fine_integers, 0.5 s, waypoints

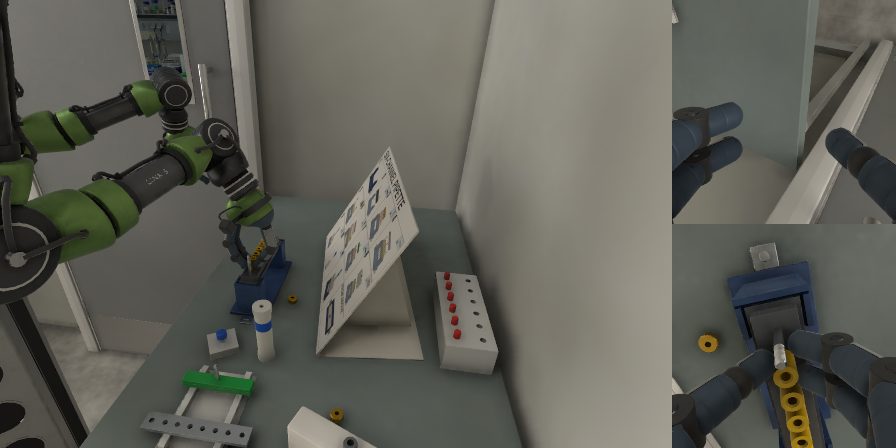R 322 -149 109, -4 6 -100, -62 78 7, 9, tips 0 -13 145, 12 11 146, -12 14 147. L 385 199 166, 50 -19 -85, -56 67 -48, 50, tips 0 34 146, 12 -33 147, -12 -33 147. Base. Camera 74 -750 533, 53 70 -47, 80 -60 2
32169,-14923,10904,10289,-29512,-1025,867,0,-1339,14539,1152,1118,14583,-1152,1357,14656,38534,19855,16620,-9985,24880,-5219,4996,0,3429,14578,1151,-3277,14669,-1151,-3277,14669,0,0,0

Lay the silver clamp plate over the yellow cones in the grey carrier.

32191,-14901,12441,10287,-29512,-1028,3241,0,-2685,14541,1151,2565,14680,-1152,2604,14662,38546,19852,16614,-9985,24884,-5210,5035,0,3456,14581,1151,-3313,14675,-1151,-3313,14675,-2,7,6
